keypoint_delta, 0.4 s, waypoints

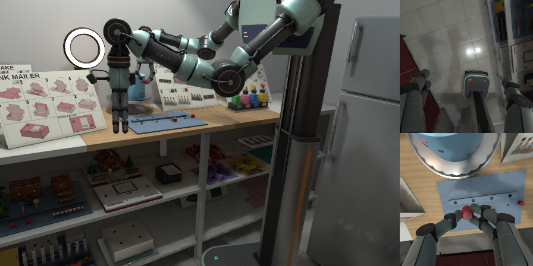R -271 251 1546, 0 100 0, 88 0 47, 10, tips 0 -15 145, 12 14 146, -12 11 147. L -210 246 804, 0 100 0, -24 0 97, 126, tips 0 75 145, 12 -74 147, -12 -74 147. Base. Camera 466, 2 32 95, 100 -6 0

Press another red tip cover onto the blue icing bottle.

R500500499509500506491500496t500511495i500490496m500490496 L500500499 B498498490
